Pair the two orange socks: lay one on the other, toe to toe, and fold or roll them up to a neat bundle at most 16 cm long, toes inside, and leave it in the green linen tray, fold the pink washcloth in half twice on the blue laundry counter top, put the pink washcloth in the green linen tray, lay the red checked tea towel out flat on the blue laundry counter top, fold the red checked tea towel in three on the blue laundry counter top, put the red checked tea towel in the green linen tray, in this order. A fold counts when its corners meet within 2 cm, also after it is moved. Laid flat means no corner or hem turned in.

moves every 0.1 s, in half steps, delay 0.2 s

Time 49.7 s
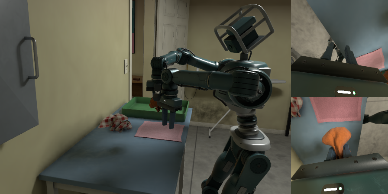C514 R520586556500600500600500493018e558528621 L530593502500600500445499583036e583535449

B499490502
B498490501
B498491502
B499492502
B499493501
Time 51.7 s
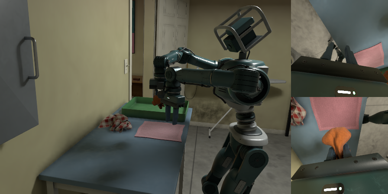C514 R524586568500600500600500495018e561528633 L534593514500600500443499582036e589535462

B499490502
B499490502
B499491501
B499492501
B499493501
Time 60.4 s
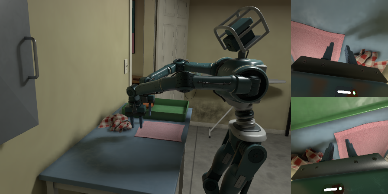C514 R507626632504599485597493478038e564550682 L495626578510599512403507523036e549550531

R498542501 L498542496
R498532501501500502490 L500532500500500500491
R502516499 L504516498
R508508498500500500486 L508506498500500500483
R510508497 L508506498
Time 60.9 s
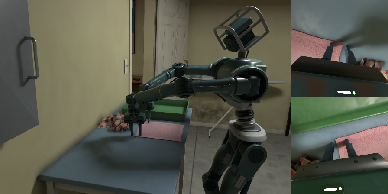C514 R506636632504599485598493479033e563557680 L494637577510599512403507522035e549557533

R508510498500500500490 L505506497500500500491
R511510499 L508506498
R507510501500500500495 L507508496500500500495
R510510502501500497495 L507508496500500500495
R510512502 L507508496
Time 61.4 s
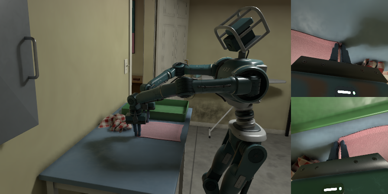C514 R508636631503599485598494479009e563556681 L496637577510599512403507522010e549556531

L507508496
R505508502 L505506497
R507494501 L505490497499500498490
R510480502 L505476497
R505480502 L504478498
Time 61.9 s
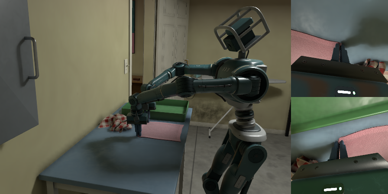C514 R509636631503599485598493479005e563556682 L498637576509599512403506522004e549555529

hold
R498498501500500500500
R498500501 L499500498
hold
R507492501501500502500 L505492497501500502500
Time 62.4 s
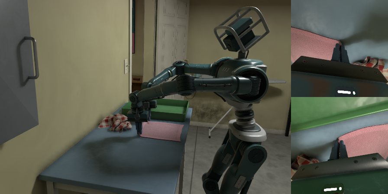C514 R510633631504599485597493479005e564554683 L499633576510599512403507522004e550553527

R519474497501500506500e509466518 L517474493501500506500e507462469
R537454492504500512500e515452528 L533452490502498512500
R560438485504502516500e525442539 L554436483503498519500
R576434481504502521490e532432540 L572434478505498522500
R588442479506502524500 L586442475506498524500
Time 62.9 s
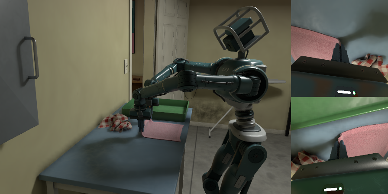C514 R514627630499599486598498479005e566548687 L502627575505599513402502522004e551545521

R596462477507502526500 L594460473507498526500e557456410
R601490477508502528500 L601490472506498529500e554498409
R599516478508502528500 L598516471506498529500e548532414
R589540481508504523500 L586536475505498527500e536554431
R574552482506504520500 L570550479505498522500e525558453
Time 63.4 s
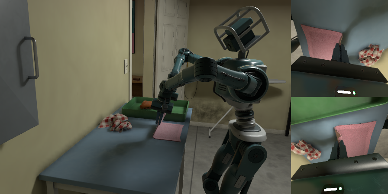C514 R539615623474596491595523477004e573532694 L526616569481596518405478520004e565531496

R556558486506502515500 L554558483504498516500e516564467
R543558491505500513500 L541556488502498512500e510566477
R533554494503500510500 L531552491501500511500e510562484
R527542495503502505510 L525540492502500508510e510548486
R517518498502502504507 L516516492500498504507e512526489
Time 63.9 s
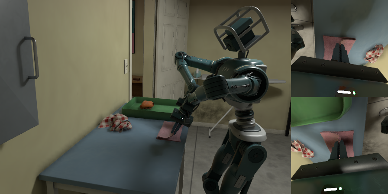C514 R557628619457590495588541477004e566540684 L545628564464591523410460517004e571547484

R511502499503500501516 L510500493499498503515
R510496497 L511494499
R507486496501500497500 L509490500498500496500
R505466497502500490500 L504476498494500489500
R503446505504496482500 L503462505486504482500
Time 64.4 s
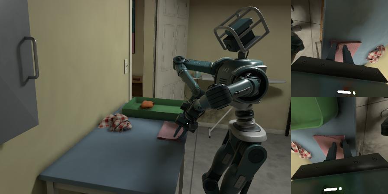C514 R562632618455589496587543477022e563545680 L550632563460589523412456517022e574554481

R499428519508488476500 L505452518480514479500
R493422538509478475509 L504454538476526481504
R486438559510464484500 L505470561475542491500e440450588
R483456576511452492515 L504486577478554500504e440462601
R483464583513448495500 L502492582479556504500
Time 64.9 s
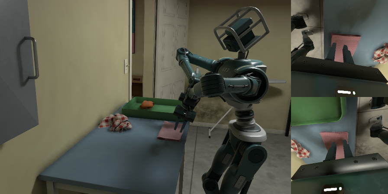C514 R562617622471596498595529487023e571530689 L551622567476596513409473531026e567543489

R480464583514448497506 L501494580480556501500
R477466582514448497500 L501496580479558499500
R479472581514448493506 L501500580481558499505
R482478582513448491500e559536548 L501504580479558495500
R481482580512446489506 L502506578480558492503
